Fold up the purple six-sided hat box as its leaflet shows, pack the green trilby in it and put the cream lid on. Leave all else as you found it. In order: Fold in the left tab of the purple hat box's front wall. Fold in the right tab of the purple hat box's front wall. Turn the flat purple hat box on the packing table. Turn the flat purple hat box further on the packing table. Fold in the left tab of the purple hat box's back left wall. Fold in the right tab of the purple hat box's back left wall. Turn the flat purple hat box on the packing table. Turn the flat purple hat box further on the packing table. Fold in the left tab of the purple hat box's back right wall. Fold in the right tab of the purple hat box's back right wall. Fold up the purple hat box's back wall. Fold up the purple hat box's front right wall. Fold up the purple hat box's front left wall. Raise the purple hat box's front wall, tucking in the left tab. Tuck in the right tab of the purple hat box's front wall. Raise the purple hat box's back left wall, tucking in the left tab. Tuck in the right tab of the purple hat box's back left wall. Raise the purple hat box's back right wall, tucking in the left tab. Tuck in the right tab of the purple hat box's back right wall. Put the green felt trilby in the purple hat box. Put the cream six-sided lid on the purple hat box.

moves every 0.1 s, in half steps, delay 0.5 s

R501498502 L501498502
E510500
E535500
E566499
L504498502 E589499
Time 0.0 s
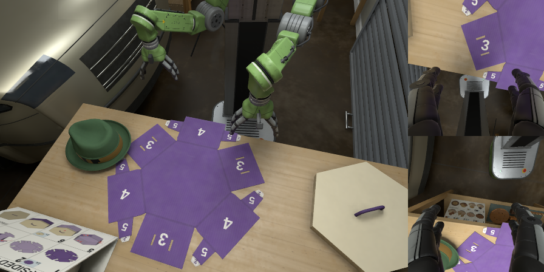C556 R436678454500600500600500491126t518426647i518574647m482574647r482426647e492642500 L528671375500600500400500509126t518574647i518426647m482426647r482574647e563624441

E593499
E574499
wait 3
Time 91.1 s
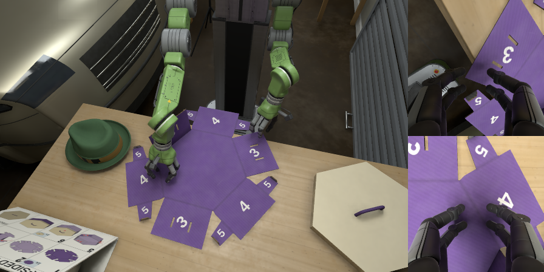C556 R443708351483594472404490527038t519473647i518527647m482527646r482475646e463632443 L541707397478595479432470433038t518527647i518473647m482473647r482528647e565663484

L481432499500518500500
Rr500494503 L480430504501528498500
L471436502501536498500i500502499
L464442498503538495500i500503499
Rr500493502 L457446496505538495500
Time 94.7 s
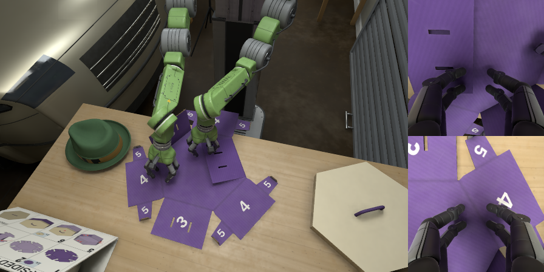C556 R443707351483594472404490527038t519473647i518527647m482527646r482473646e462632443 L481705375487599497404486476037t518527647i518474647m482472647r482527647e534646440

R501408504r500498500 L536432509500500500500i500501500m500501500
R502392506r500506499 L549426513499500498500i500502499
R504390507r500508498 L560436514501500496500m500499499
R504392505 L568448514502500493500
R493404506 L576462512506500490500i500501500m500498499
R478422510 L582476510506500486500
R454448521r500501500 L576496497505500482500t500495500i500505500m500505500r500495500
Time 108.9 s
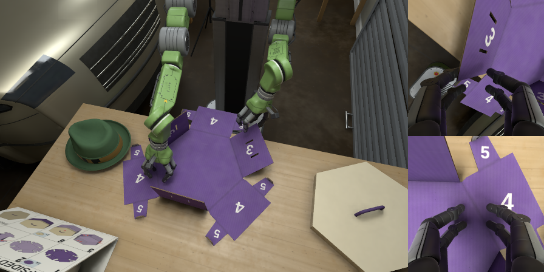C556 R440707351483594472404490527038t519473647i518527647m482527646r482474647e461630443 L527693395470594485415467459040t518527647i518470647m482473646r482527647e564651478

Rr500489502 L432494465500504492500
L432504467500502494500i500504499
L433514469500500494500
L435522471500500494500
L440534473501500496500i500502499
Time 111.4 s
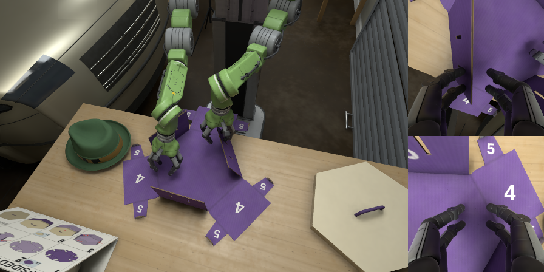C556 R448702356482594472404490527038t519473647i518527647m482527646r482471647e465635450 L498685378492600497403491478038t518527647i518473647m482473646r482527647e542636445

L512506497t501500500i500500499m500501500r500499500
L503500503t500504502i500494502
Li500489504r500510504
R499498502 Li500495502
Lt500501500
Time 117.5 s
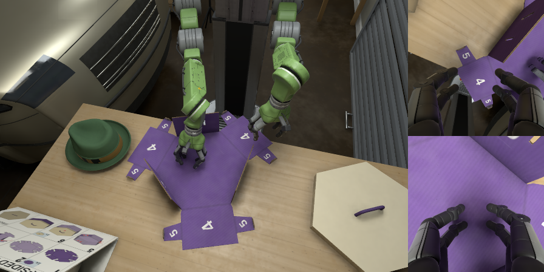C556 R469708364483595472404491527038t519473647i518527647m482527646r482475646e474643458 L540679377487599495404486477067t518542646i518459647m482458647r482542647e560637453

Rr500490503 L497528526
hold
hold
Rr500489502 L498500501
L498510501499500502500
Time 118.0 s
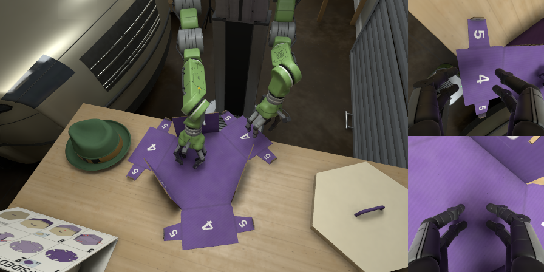C556 R469708364483595472404491527038t519473647i518527647m482527646r482475646e474642458 L539698393479597485419474447067t518542646i518459647m482458647r482542647e564652477

L500526500496500507500
Rr500488503 L502538499495500510500
L502544501493500510500
L492534494
Rr500488503 L477516484497500503500
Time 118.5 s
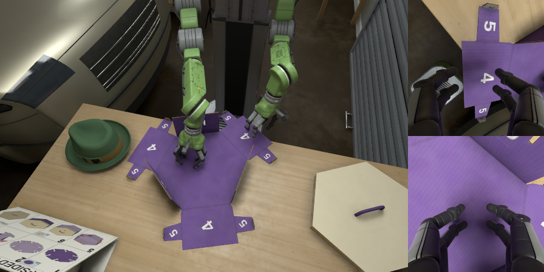C556 R469708364483595472404491527038t519473647i518527647m482527646r482475646e474642458 L538702397478596483423472443067t518542646i518459647m482458647r482542647e565653482

L471486477
Rr500487503 L477452484
L481432485
L477428479503500497500m500501500
L468436469506500492500m500502500
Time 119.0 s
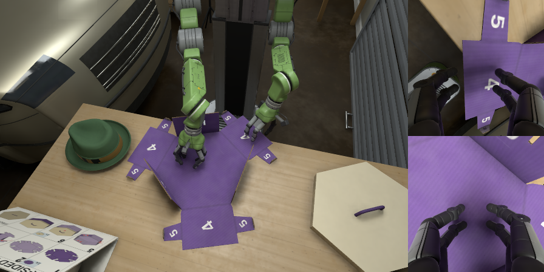C556 R469708364483595472404491527038t519473647i518527647m482527646r482474646e474642458 L538711396471594479425465444067t518542646i518458647m482458647r482542647e565656485

Rr500487503 L463448457509500487500m500503500
L460460447512500484500i500503499
L458472439513500482500m500504500
Rr500487502 L462486434515500479500
L470498432516502477500i500502500
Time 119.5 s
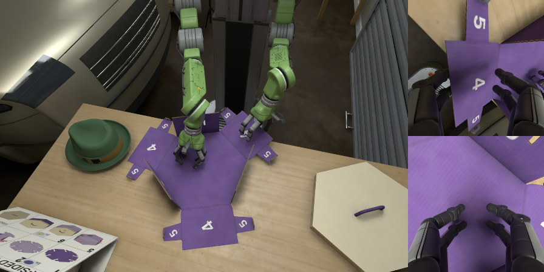C556 R469708364483594472404490527038t519473647i518527647m482527646r482474646e474642458 L531700391472594480425465444070t518542646i518456647m482456647r482542647e564654478

L483506432515502479500m500503500
Rr500487503 L497510432512502482500
L503508445507506488500
L500500463501514496500
L496496480498522501500i500502501
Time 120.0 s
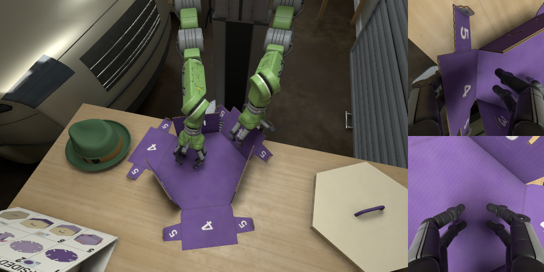C556 R469707364483594472404490527038t519473647i518527647m482527646r482473647e474642458 L522691377486599490421483441068t518542646i518458646m482458646r482542647e555646454

L491494492498528501500
L489496497498530501500
L487498499498530501500i500504500
Rr500488502 L488498503498532501500
L489498505498532501500
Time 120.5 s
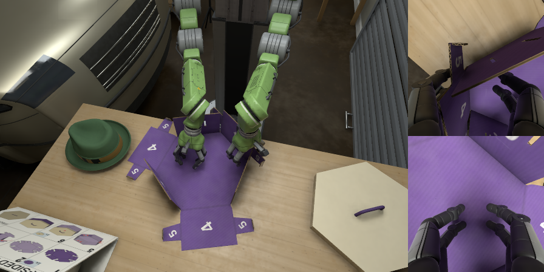C556 R469707364483594472404491527038t519473647i518527647m482527646r482473647e474642458 L521694362500600501417501445068t518542646i518458646m482458647r482542647e547635434

L490498507500532500500i500506499m500501500
L490498509500532500500m500499500
L490500509500532500500i500507499
L491498511500532500500m500499500
L493498512500532500500i500507499m500499500
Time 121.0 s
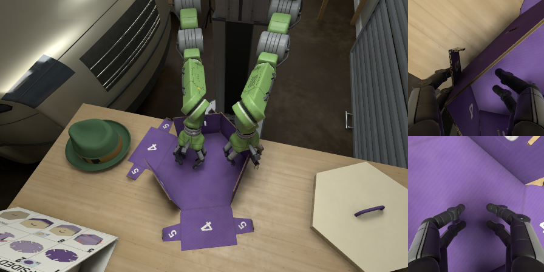C556 R468707364483594472404491527038t519473647i518527647m482527646r482472647e474642458 L518693361500600500405500469070t518542646i518456647m482459647r482542647e546633433

L494500514501532502500
Rr500489502 L494498514501532502500i500507500
L494500514500532500500
L493500512500526500500i500509500
L494500508
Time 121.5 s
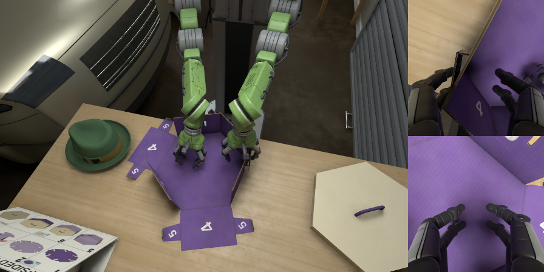C556 R469707364483594472404490527038t519473647i518527647m482527646r482472647e474643458 L516693363500600500400500498070t518542646i518456646m482458647r482542647e545633434

Li500513500
Li500514499
Li500515499
L505498503500510500500t500499500i500505500m500502500r500498500
L525496499500524500500t500489499i500516499m500516498r500484498
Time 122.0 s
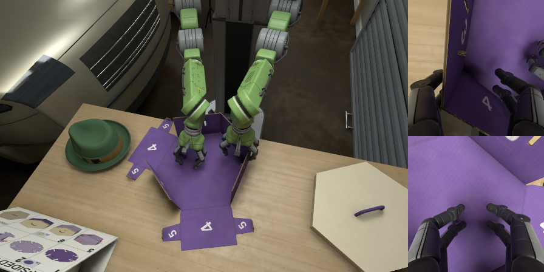C556 R469707364483594472404490527038t519473647i518527647m482527646r482473647e474643458 L516693365500600500403500525073t518542646i518453647m482458647r482542647e545633437

L530496496500526500500t500479497i500530496m500530494r500470494
L519500495t500466490i500545485m500545483r500455483
R502488508t500495500i500506500m500506500r500483501 L506500492501504502500t500503501i500501501m500494502r500506502
R502446506t500489500i500511500m500511500r500475500 L497496490t500514504m500479506r500521506
R499408502t500485500i500516500m500516500r500477498 L500496492t500515505i500490503m500477507r500520506
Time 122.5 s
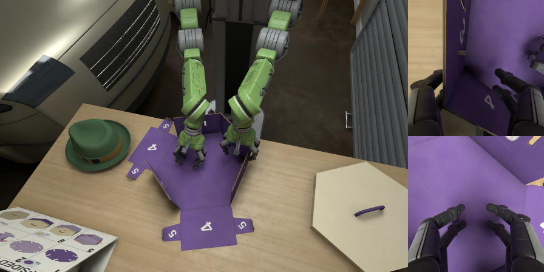C556 R469707364483594472404490527038t519473647i518527647m482527646r482473647e474643458 L517693365500600500405500531070t518541646i518455646m482459646r482541647e545633437

R500394506t500485500i500516500m500516500r500491499 L502498493i500496501m500492502r500507502
R506400515r500501500 L503500495t500497500i500505499m500506499r500494499
R513410523 L504498493t500485496i500523493m500526492r500475493
R515432525502508499500i500502500m500502500r500504500 L504498493t500496500i500505500m500505499r500496500
R514460521505522496500 L505498495t500497500i500504500m500504500r500496500
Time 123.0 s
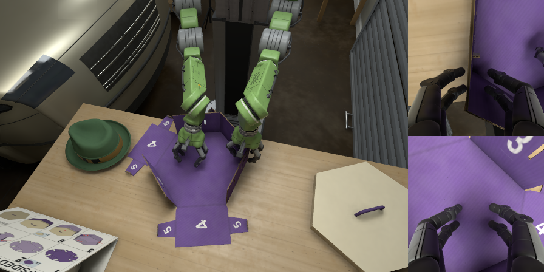C556 R469700364482594472404490527053t519465647i518534647m482534647r482454647e474642459 L520692362499600500408499540045t518531646i518470646m482470646r482529646e547632436

R513476517507534494500 L506500498t500490498i500513497m500513497r500487497
R513482517505536495500 L506500498t500500501i500501500m500500501r500499500
R512484521505536495500 L506498500t500491497i500513496m500512496r500487496
R513486523507536494500 L504496501t500502502i500494503m500494503r500507503
R515486523507536494500 Lt500499502i500497503m500498503r500503503
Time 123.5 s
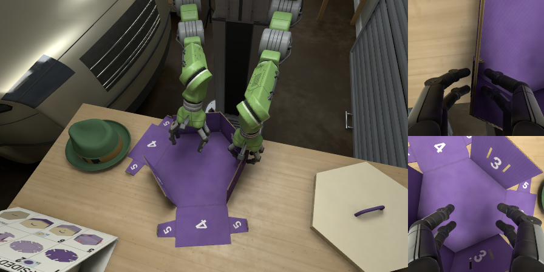C556 R471679369482595473405491531078t519453647i518547647m482547647r482452647e475636461 L521693360499600500408499540027t518523645i518480645m482479644r482520645e547631433

R517490524505536495500 L501498502t500499500i500502500m500503500r500497500
R518492526504536493500 L501500502t500486495i500520492m500520492r500479492
R516494529504534493500 Lt500499501i500500501m500501501r500500501
R516494529505534495500 Lt500500503i500498504m500494503
R518494528507536494500 Lt500493497i500510496m500512495r500487494
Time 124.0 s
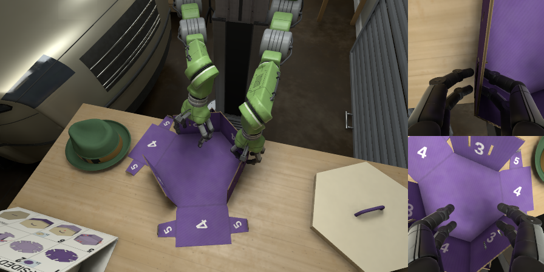C556 R475675374480597484420493560079t519453647i518547647m482547647r482452647e477632459 L523692359499600500408499540015t518517645i518486644m482485645r482514645e548631433

R518494528507536494500 Lt500476487i500533480m500534480r500465479
R518496528505534495500 Lt500468478i500542466m500544466r500455466
R519496530504534493500 Lt500470481i500540469m500542469r500459469
R519494530504536493500 Lm500541469
R517494531507536494500
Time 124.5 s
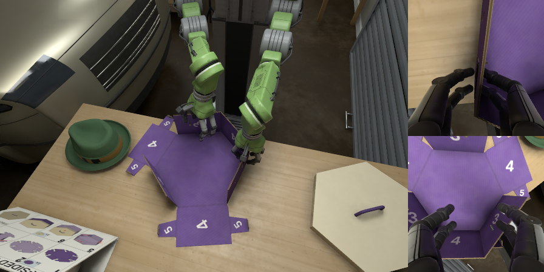C556 R480673381482598494444495582079t519453647i518547647m482547647r482452647e479630459 L523693359499600500408499540008t518513647i518489646m482487646r482513646e548631433

R517494531507536494500e499482504 Le499502496
R518494528504536493500
R518496528504534493500
R517496531507534494500
R517494531507536494500
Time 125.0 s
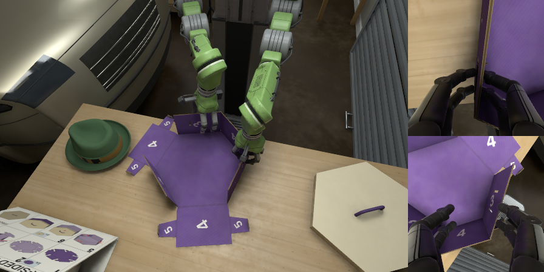C556 R485672388488599503473494596079t519453647i518547647m482547647r482452647e479629460 L523693359499600500408499540000t518509644i518494644m482492644r482507644e548631433

R519494530504536493500
R519496530504534493500
R516504529505532495500
R513518525505528495500
R509520518503520495500
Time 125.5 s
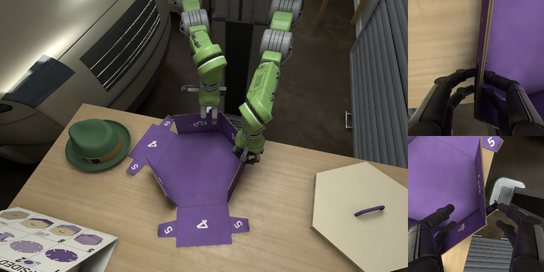C556 R490671396496599511505489599079t519453647i518547647m482547647r482452647e479627463 L523693359499600500408499540000t518509644i518494644m482492644r482507644e548631433

hold
R501502502
hold
hold
hold
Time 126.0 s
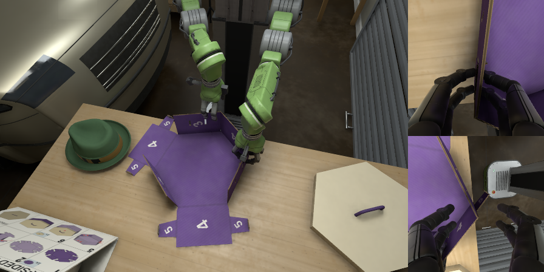C556 R495673402505599514533485593079t519453647i518547647m482547647r482452647e478629467 L523693359499600500408499540000t518509644i518494644m482492644r482507644e548631433

R499498504
R495498505 L501496504
hold
L501496504
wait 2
R504532507500506500500t500502500i500498500m500497500r500503500e501518502 Lt500478487i500531479m500533478r500467479
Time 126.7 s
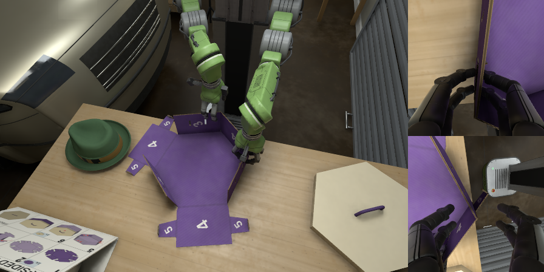C556 R495674403506599514535485592079t519453647i518547647m482547647r482452647e478630468 L523693359499600500408499540000t518509644i518494644m482492644r482507644e548631433

R507566509501512502500t500505500i500495500m500495500r500505500 Lt500492497i500512495m500513495r500488495
R505580509m500495500r500505500e501540510 Lt500501500i500500501m500500501r500500501
R501568504i500495500m500495500r500505500 Lt500501500i500499500m500499500r500501500
R499550504499502498500t500504500i500495500m500495500r500505500 L499498502t500501499i500499499m500499499r500501499
R499528502t500504500i500495500m500495500r500505500 L499492502t500501499i500499499m500499499r500501499
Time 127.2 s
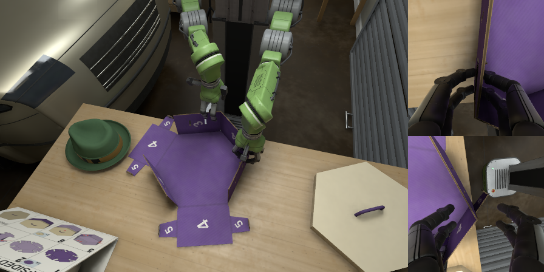C556 R495674403506599514535485592079t519453647i518547647m482547647r482453647e478630468 L523692360499600500408499540000t518509644i518494644m482492644r482507644e548631433

R499510502t500505500i500495500m500495500r500505500 L499454502t500506500i500493500m500494500r500507500
Rt500505500i500495500m500495500r500505500 L501416504t500514501i500483501m500485501r500516501
Rt500505500i500495500m500495500r500505500 L506400507t500518502i500479502m500481502r500520502
R499498504498498501500t500505500i500495500m500495500r500505500 L514410513t500519501i500478501m500480501r500521501
R499498502500492500500t500505500i500495500m500495500r500505500 L539440528502492499500t500517501i500481501m500481501r500518501
